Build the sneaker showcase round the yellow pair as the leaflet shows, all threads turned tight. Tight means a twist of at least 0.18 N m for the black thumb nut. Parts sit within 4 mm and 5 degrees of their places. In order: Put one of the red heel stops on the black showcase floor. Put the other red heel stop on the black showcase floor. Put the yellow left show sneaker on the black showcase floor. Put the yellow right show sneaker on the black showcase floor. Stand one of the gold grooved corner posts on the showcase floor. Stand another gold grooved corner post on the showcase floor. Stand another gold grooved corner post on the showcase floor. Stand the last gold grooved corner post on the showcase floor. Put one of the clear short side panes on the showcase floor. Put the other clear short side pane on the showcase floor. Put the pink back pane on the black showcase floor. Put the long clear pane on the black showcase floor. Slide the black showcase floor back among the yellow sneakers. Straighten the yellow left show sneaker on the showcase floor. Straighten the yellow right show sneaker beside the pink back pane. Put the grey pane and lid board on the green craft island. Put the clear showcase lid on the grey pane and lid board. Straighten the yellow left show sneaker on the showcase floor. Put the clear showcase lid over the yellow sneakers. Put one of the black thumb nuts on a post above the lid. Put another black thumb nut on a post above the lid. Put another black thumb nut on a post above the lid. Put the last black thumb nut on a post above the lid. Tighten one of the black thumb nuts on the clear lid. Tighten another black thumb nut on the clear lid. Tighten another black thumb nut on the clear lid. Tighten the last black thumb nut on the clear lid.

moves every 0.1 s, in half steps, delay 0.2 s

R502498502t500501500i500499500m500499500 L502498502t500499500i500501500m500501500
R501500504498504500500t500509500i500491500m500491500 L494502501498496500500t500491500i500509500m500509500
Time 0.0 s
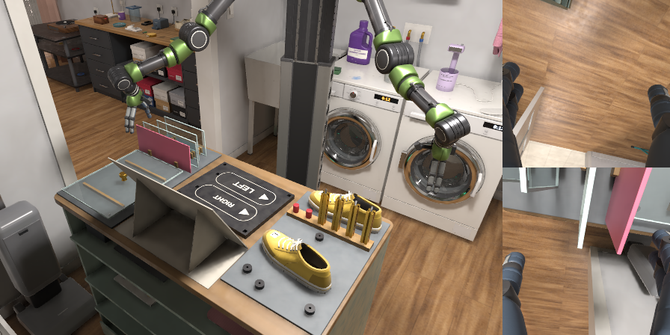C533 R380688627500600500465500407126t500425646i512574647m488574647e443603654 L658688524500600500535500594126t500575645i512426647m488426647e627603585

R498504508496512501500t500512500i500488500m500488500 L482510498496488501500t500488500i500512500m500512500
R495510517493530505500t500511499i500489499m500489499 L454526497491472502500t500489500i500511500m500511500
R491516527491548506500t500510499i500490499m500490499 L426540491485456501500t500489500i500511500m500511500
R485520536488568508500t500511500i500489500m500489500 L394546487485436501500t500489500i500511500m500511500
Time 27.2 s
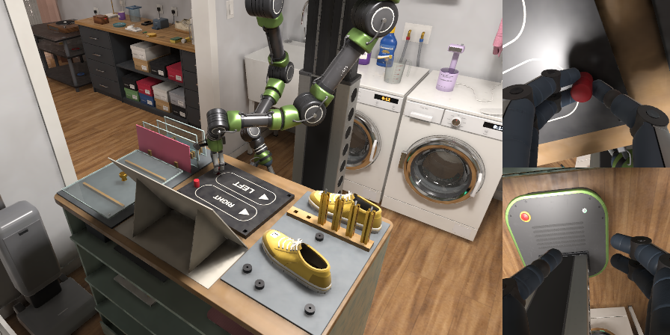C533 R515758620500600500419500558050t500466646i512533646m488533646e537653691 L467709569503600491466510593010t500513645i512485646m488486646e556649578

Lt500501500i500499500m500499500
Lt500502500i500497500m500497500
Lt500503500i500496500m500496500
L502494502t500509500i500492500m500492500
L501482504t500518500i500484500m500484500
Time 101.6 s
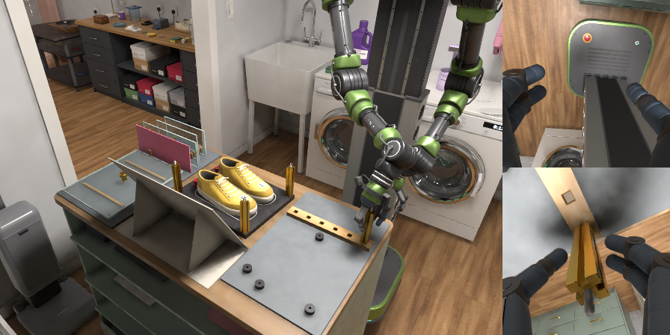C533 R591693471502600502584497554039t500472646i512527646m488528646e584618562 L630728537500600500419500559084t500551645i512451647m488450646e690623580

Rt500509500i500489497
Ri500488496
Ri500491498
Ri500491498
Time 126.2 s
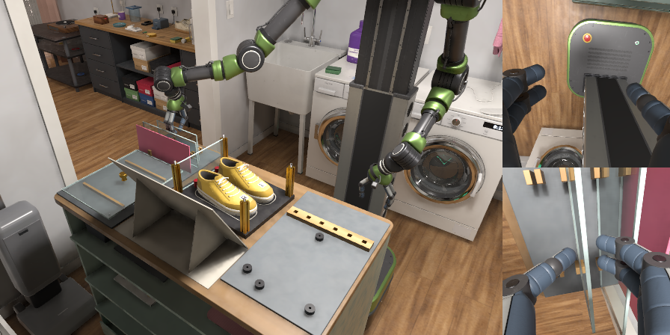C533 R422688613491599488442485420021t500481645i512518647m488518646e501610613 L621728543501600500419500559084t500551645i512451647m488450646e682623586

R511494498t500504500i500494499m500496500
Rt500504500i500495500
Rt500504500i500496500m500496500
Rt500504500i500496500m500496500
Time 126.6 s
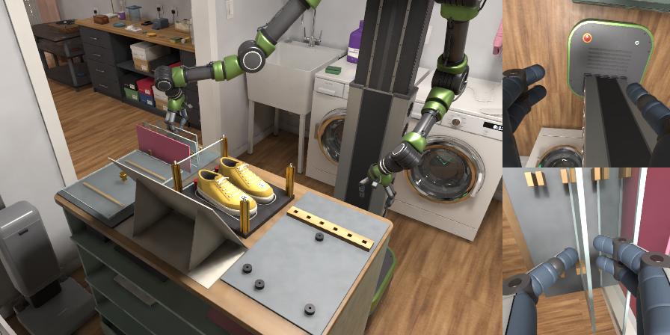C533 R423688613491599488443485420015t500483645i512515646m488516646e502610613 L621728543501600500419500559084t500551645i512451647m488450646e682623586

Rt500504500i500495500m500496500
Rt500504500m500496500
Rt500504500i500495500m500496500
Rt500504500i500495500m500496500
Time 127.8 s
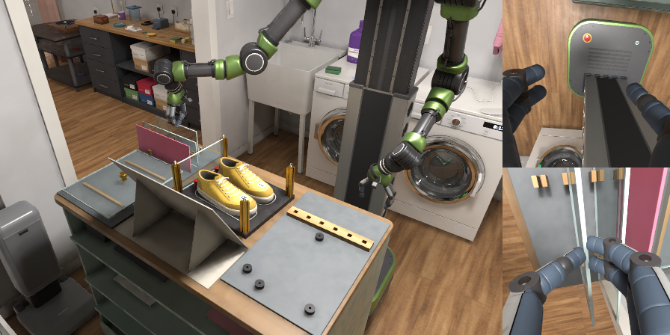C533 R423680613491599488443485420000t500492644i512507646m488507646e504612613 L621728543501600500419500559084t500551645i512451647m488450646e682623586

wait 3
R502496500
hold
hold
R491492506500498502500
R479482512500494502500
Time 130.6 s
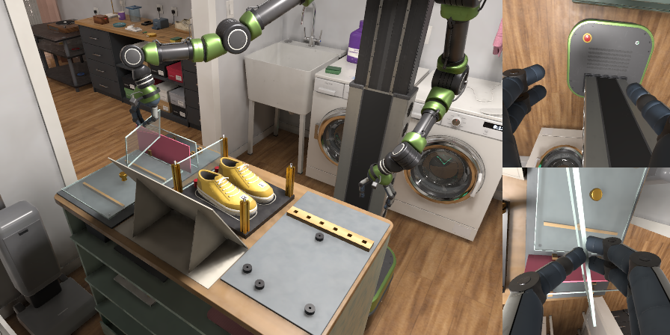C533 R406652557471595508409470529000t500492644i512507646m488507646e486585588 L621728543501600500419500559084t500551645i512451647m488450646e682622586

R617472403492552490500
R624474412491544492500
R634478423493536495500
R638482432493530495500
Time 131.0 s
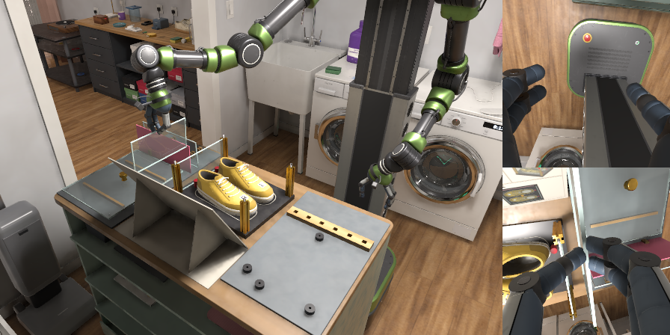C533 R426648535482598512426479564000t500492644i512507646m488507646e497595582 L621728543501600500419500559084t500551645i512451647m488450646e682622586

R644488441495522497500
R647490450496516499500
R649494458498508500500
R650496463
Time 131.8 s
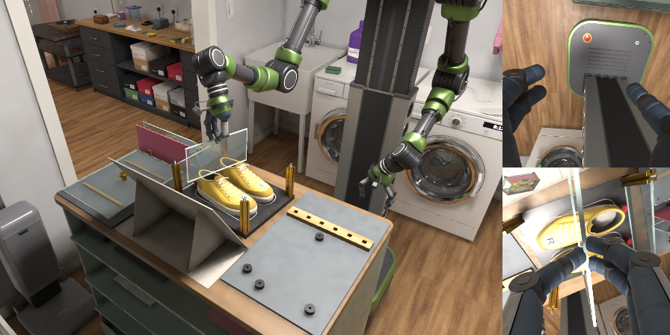C533 R477645515486599510439484578000t500492644i512507646m488507646e527618581 L621728543501600500419500559084t500551645i512451647m488450646e682622586

R649500481498482502500
R640498483498478500500
R616502491502478498500
R588506497505478497500
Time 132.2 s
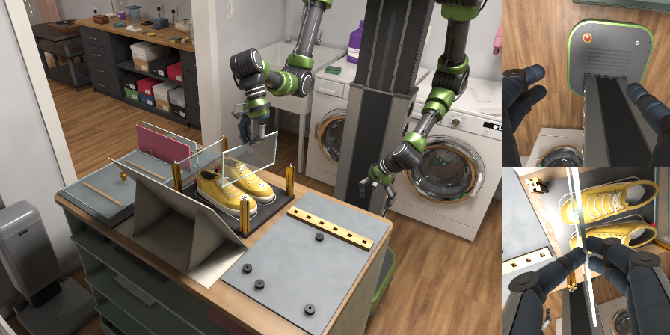C533 R501645511484598508434483573000t500492644i512506646m488507646e541624584 L621728543500600500419500559084t500551645i512451647m488450646e682622586

R549520502
R518532502502494498500
R502528502
hold
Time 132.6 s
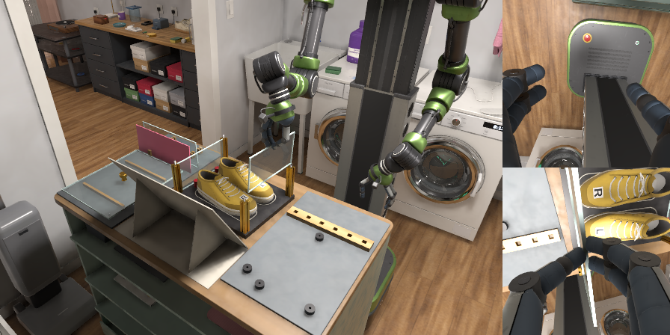C533 R518647509483598507425483564000t500492644i512506646m488507646e548627586 L621728543500600500419500559084t500551645i512451647m488450646e682623586

hold
hold
hold
R494492501498502498500
R488488498499504496500
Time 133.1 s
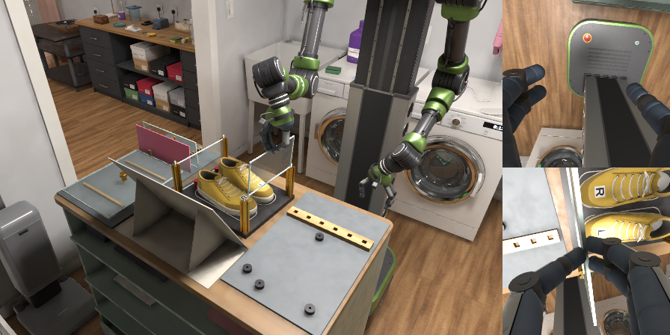C533 R518650509484598508425483564000t500492644i512506646m488507646e548627587 L621728543500600500419500559084t500551645i512451647m488450646e682622586

R488488498
hold
hold
hold
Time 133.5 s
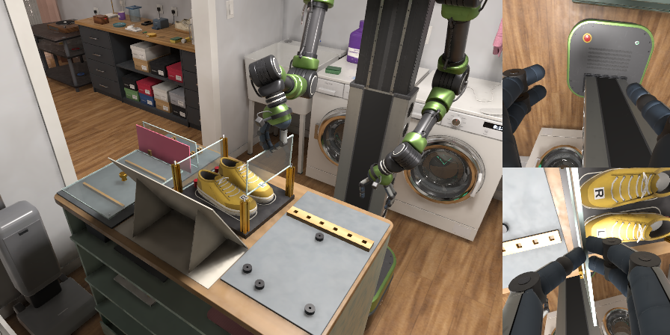C533 R516649509486599508426484565000t500492644i512506646m488507646e547626586 L621728543500600500419500559084t500551645i512451647m488450646e682623586

hold
hold
hold
R500500502
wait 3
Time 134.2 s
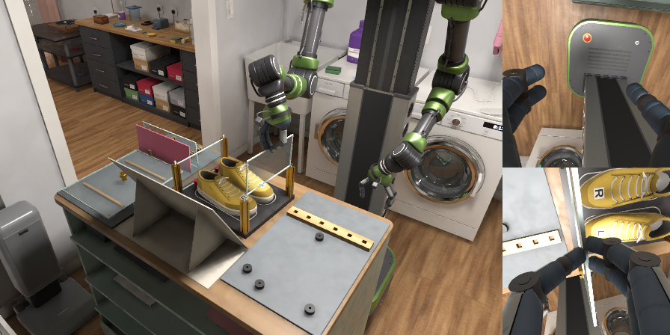C533 R516649509486599508426484565000t500492644i512506646m488507646e547626586 L621728543500600500419500559084t500551645i512451647m488450646e682622586

hold
R502500500
R502504500
R502506500t500522488i500475486
R502510502
R502512502
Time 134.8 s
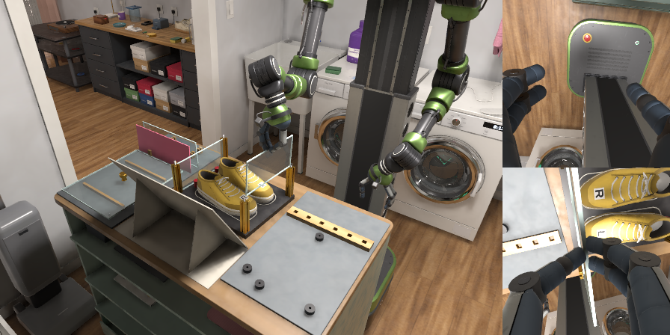C533 R516649509486599508426484565000t500492644i512506646m488507646e547626586 L621728543500600500419500559084t500551645i512451647m488450646e682622586

R503510505
R503506507
R503506507
R503506505
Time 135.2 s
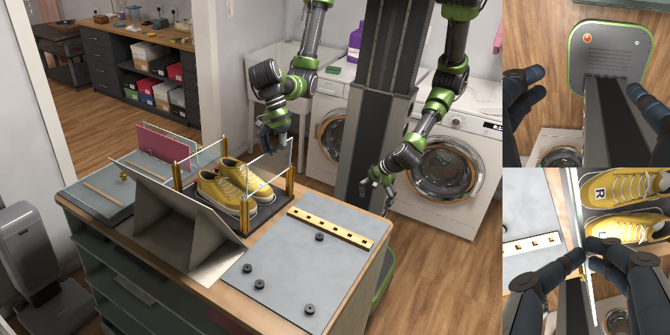C533 R516651509486599508426484565000t500492645i512506646m488507646e547627587 L621728543500600500419500559084t500551645i512451647m488450646e682622586

R502510502
R500512500
R496514497503500496500
R493512493505500495500
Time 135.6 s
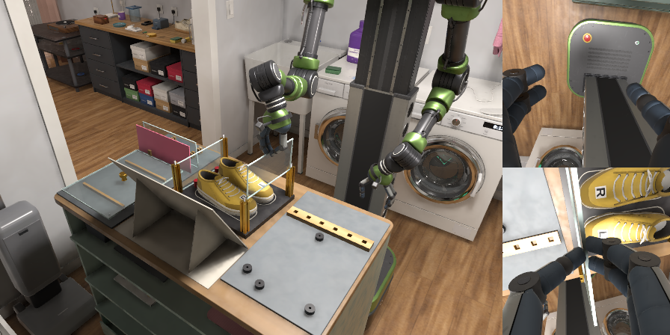C533 R517653509486599508426484565000t500492645i512506646m488507646e548627588 L621728543500600500419500559084t500551645i512451647m488450646e682622586

R493506495505500495500
R496502497
hold
hold
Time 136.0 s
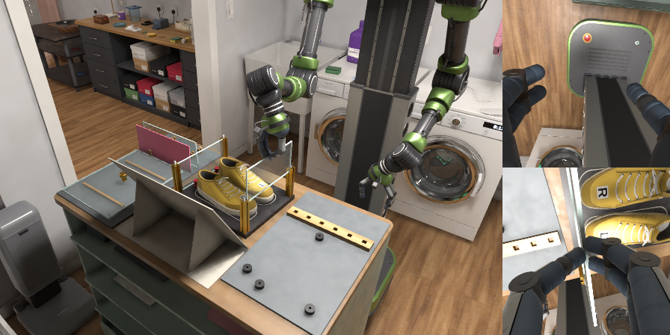C533 R516655508488599510425485565000t500492645i512506646m488507646e547626586 L621728543500600500419500559084t500551645i512451647m488450646e682623586

hold
R502510502
R502526502
R502550502
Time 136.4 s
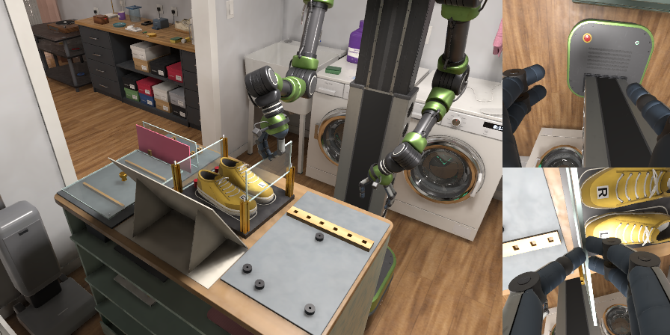C533 R516656508489599510425485565000t500492645i512506646m488507646e547626586 L621728543500600500419500559084t500551645i512451647m488450646e682622586

R502570502
R502586502
R502590502
R502582502
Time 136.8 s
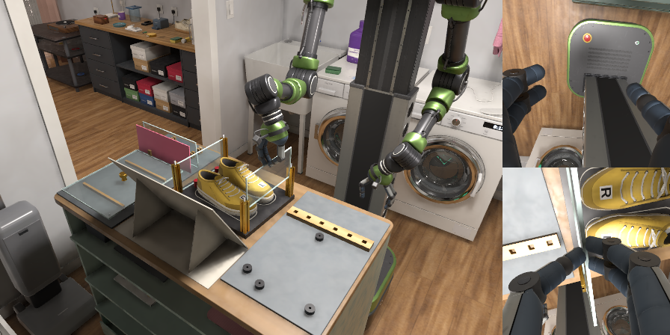C533 R516663508489599511425484565000t500492645i512506646m488507646e548627588 L621728543500600500419500559084t500551645i512451647m488450646e682622586

R502568502
R502550502
R502534502
R500518502
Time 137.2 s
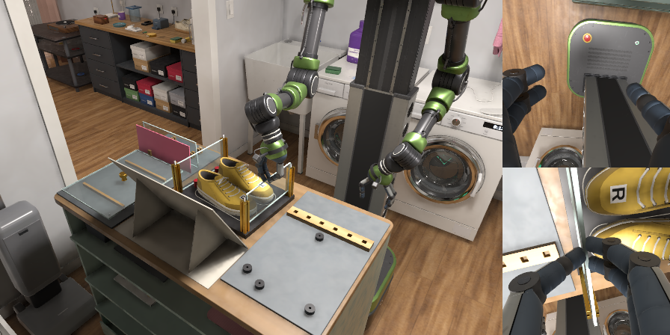C533 R516679508489599511425484565000t500492645i512506646m488507646e549628590 L621728543500600500419500559084t500551645i512451647m488450646e682622586

hold
hold
hold
Rt500517492i500481489m500484491
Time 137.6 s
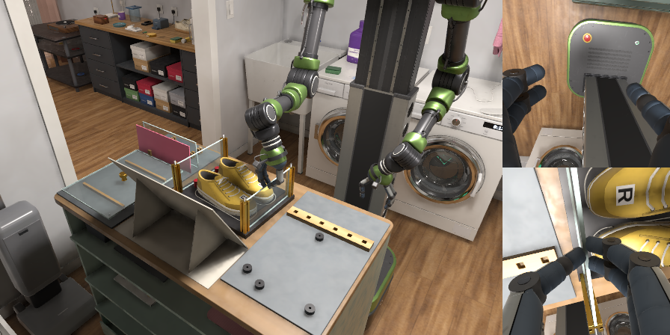C533 R516683508489599510425485565000t500492645i512506646m488507646e549628590 L621728543500600500419500559084t500551645i512451647m488450646e682622586

R502498500t500506498i500493497m500494498
Rt500499500i500501500m500501500
R500498502t500498500i500502500m500502500
R500498502t500497500i500503500m500503500
R500494502t500496500i500503500m500504500
R502484500t500491500i500509500m500508500
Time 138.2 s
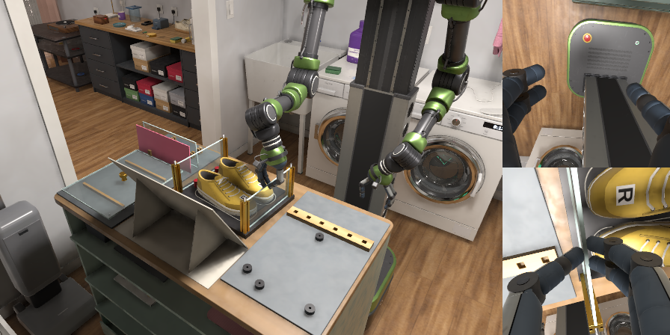C533 R516683508489599510425485565002t500490645i512508646m488509646e549628590 L621728543500600500419500559084t500551645i512451647m488450646e682623586

R502470500t500493500
R502448502m500505500
R495434507500502500500i500503500m500503500
R468446528500514500500
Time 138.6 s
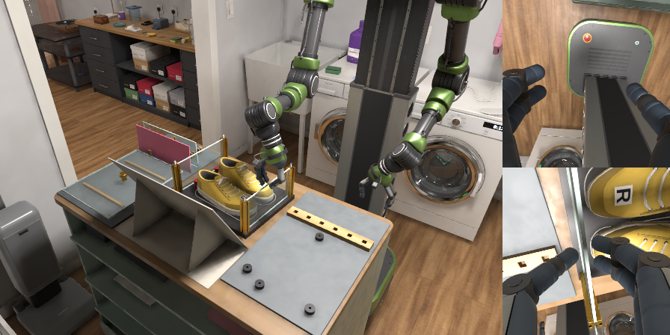C533 R516682508489599510425485565014t500483645i512514646m488514646e549628590 L621728543500600500419500559084t500551645i512451647m488450646e682623586

R438470555498526498500
R409490578498536498500
R392494591498542498500
R385498597498546500500
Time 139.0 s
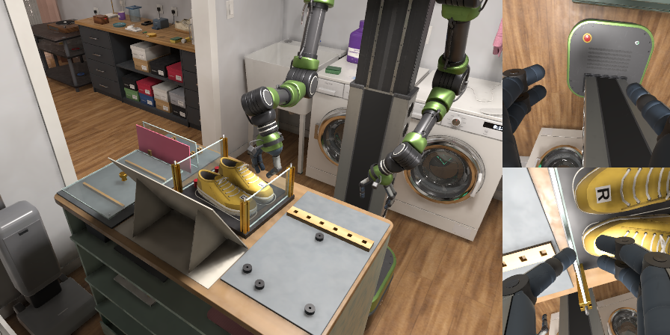C533 R511672512490599511430485570020t500481645i512518646m488518646e548628591 L621728543500600500419500559084t500551645i512451647m488450646e682622586

R384498599498548500500
R385498597498546500500
R385500597500546500500
R385500597500546500500
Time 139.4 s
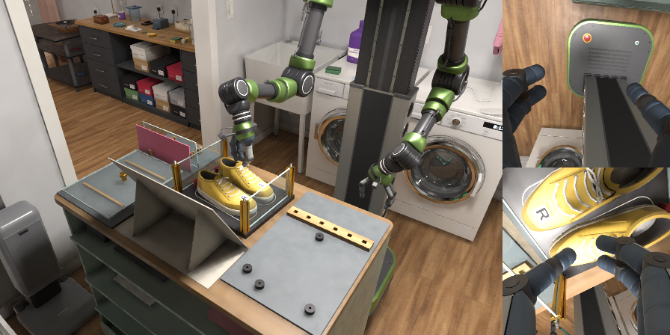C533 R494671526494599511448487585020t500481645i512518646m488518646e545629598 L621728543500600500419500559084t500551645i512451647m488450646e682623586

R385500597500548502500
R385500597500548502500
R385500597500546502500
R387500598498546502500
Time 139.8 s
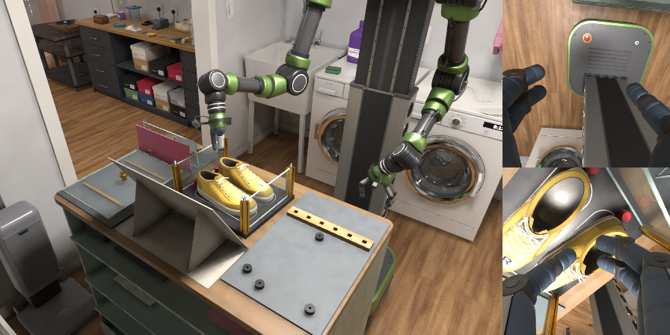C533 R470672545499599511478489597020t500481645i512518646m488518646e539629602 L621728543500600500419500559084t500551645i512451647m488450646e682623586

R385500597498546502500
R385500597498546502500
R387500596500546502500
R387502596500546502500
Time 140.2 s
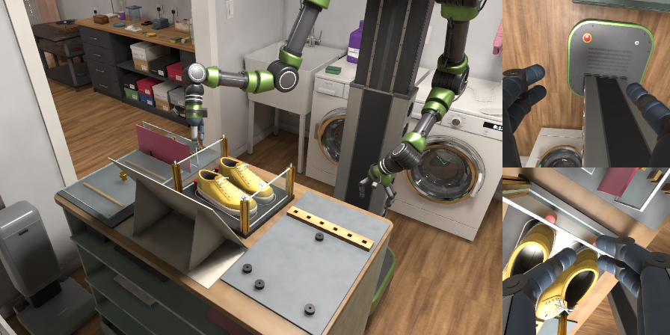C533 R449672563502599510507490599020t500481645i512518646m488518646e530626605 L621728543500600500419500559084t500551645i512451647m488450646e682623586

R387502596500546502500
R387504596497546504500
R392504593497544504500
R406510581497540504500
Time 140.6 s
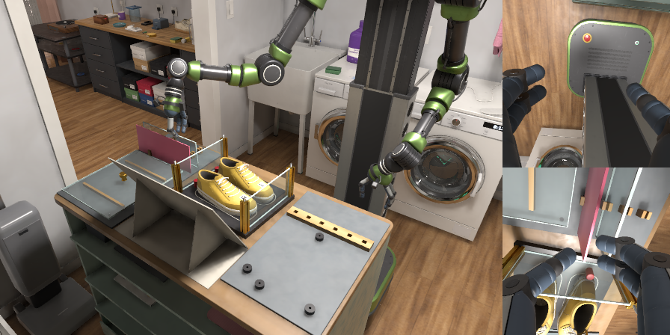C533 R429673580504600508535491593020t500481645i512518646m488518646e517621608 L621728543500600500419500559084t500551645i512451647m488450646e682623586

R426518567499532504500
R460542537
R492562511502504502500
R509564496
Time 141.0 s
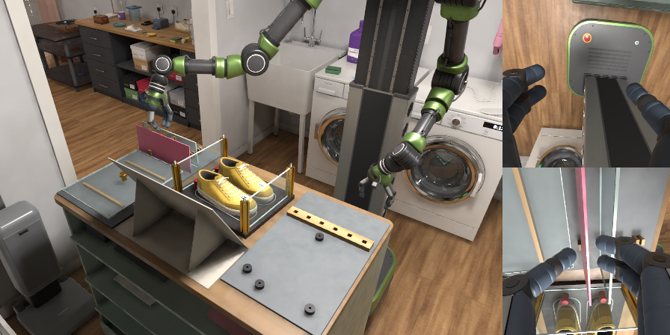C533 R411675595505600505557492582020t500481645i512518646m488518646e504612613 L621728543501600500419500559084t500551645i512451647m488450646e682623586

R507546495
R504524499
hold
hold
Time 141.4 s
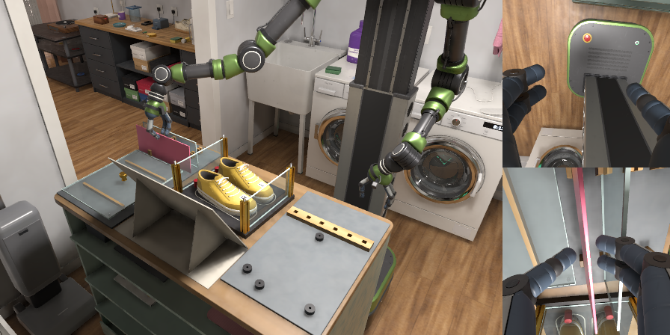C533 R409685596505600506559492581020t500481645i512518646m488518646e502610613 L621728543500600500419500559084t500551645i512451647m488450646e682623586

hold
hold
hold
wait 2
R502496498
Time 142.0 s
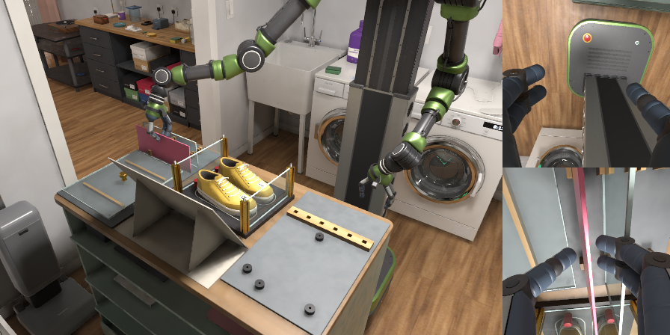C533 R409687596505600506559492581020t500481645i512518646m488518646e501610613 L621728543501600500419500559084t500551645i512451647m488450646e682622586

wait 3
R503498505t500503500i500496500m500497500
R500498508498500502500t500504500m500496500
R500498508t500504500i500496500m500496500
Rt500504500i500495500m500496500
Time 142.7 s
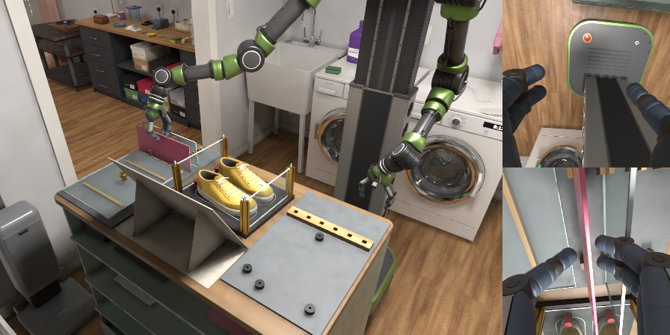C533 R409687596504600506559492581018t500482645i512517646m488517646e501610613 L621728543501600500419500559084t500551645i512451647m488450646e682623586

Rt500504500m500496500
R504498501t500504500i500495500m500496500
Rt500504500i500495500m500496500
Rt500504500i500495500m500496500
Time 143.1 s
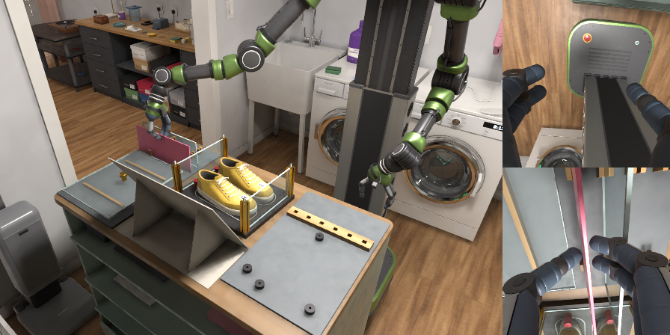C533 R409687597504600505559494581008t500487645i512512646m488512646e501610614 L621728543501600500419500559084t500551645i512451647m488450646e682623586

Rt500504500i500495500m500495500
R502496500t500499500i500500499m500495500
R502486500t500501499i500498499m500499499
R502472500t500512494i500491496m500493496
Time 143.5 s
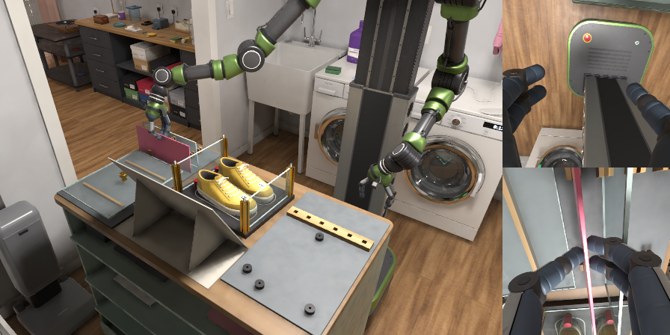C533 R409687597504600505559494581001t500490646i512508647m488508647e501610614 L621728543501600500419500559084t500551645i512451647m488450646e682623586

R502450502t500522488i500483492m500486492
R502428502t500527484i500478489m500480490
R507406485502500498500
R511394464505502497500
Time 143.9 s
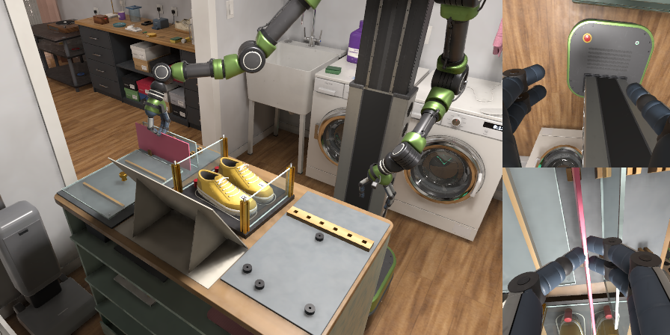C533 R409682597504600505559494581000t500492644i512507646m488507646e502611614 L621728543501600500419500559084t500551645i512451647m488450646e682623586

R514380442505502497500m500480490
R516374430505504497500
R525376415505504497500
R538390402507504495500
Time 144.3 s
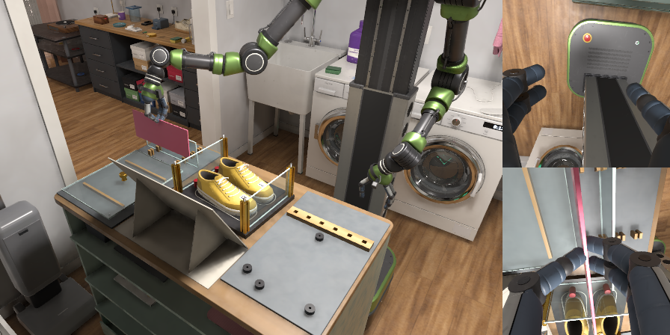C533 R410666592505600507559491580000t500492644i512507646m488507646e504612611 L621728543501600500419500559084t500551645i512451647m488450646e682622586

R555422387
R568452375507502497500
R577476371507504497500
R576486372506504499500
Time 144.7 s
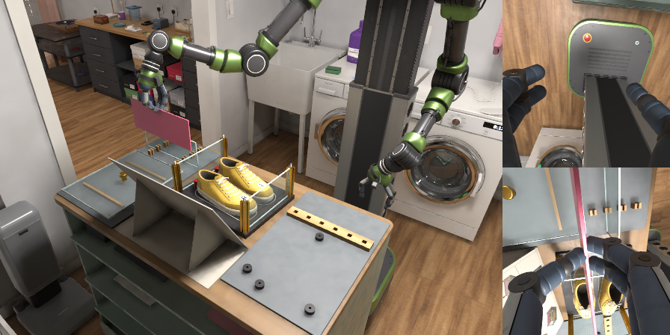C533 R417646572507599511561487578000t500492644i512507646m488507646e504611603 L621728543501600500419500559084t500551645i512451647m488450646e682622586

R572490384504502499500
R563492400504502499500
R545492427
R530494453
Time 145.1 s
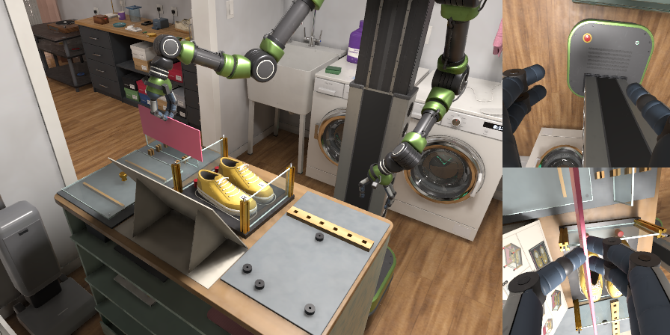C533 R428644552508599514562484577000t500492644i512507646m488507646e509612593 L621728543501600500419500559084t500551645i512451647m488450646e682622586

R517496477
hold
hold
hold
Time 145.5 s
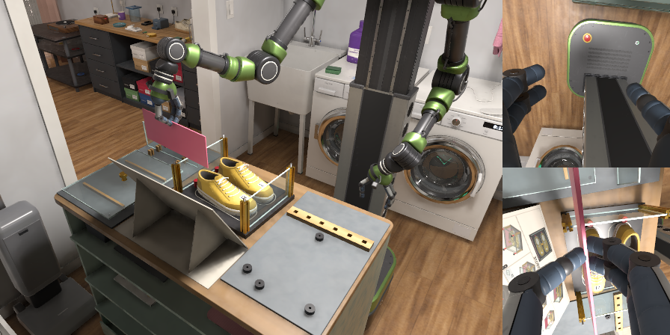C533 R434643542509598515563483576000t500492644i512507646m488507646e512612588 L621728543501600500419500559084t500551645i512451647m488450646e682622586

hold
B500509500
B500524500
R509494498500500500500t500524486i500479488m500480489 B499539500
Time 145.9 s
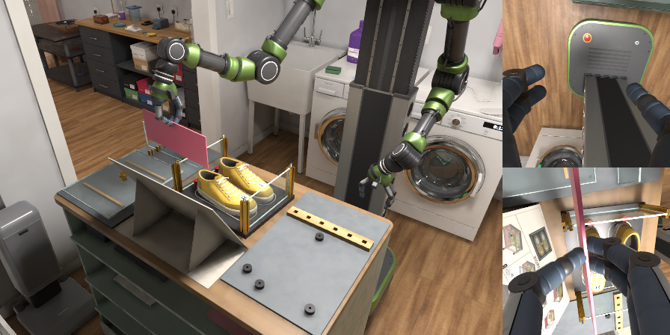C533 R435643542509598515562483576000t500492644i512507646m488507646e512612588 L621728543501600500419500559084t500551645i512451647m488450646e682622586

B499548500
B499551501
B499547501
B499535500
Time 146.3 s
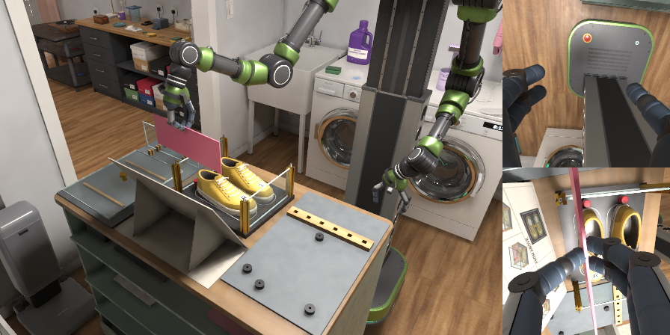C533 R446644534509598515562483576000t500492644i512506646m488507646e524612579 L632728535501600500419501559084t500551645i512451647m488450646e693622578

B500518500
hold
hold
hold
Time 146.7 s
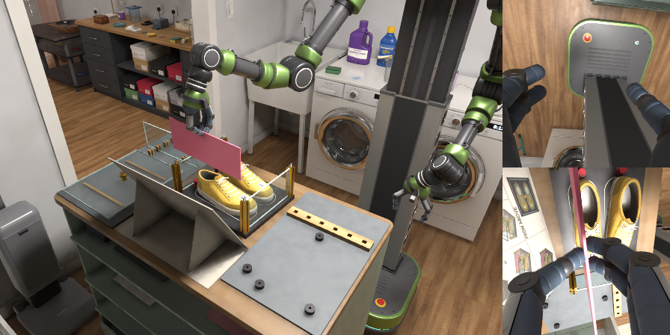C533 R462642522508598516562483576000t500492644i512506646m488507646e537612570 L648728525500600501419499559084t500551645i512451647m488450646e707622568

hold
hold
hold
hold
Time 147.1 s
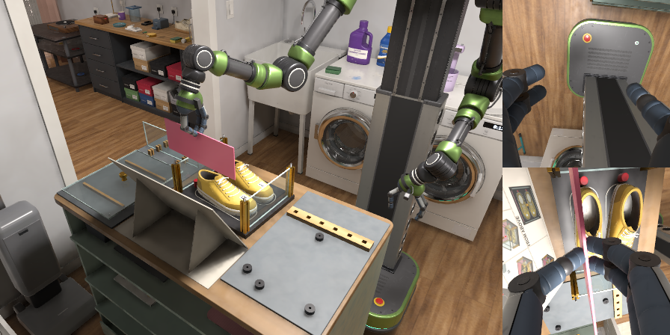C533 R458644525510598515562482576000t500492644i512506646m488507646e536612571 L644727527501600500419501559084t500551645i512451647m488450646e706622569

hold
hold
hold
hold
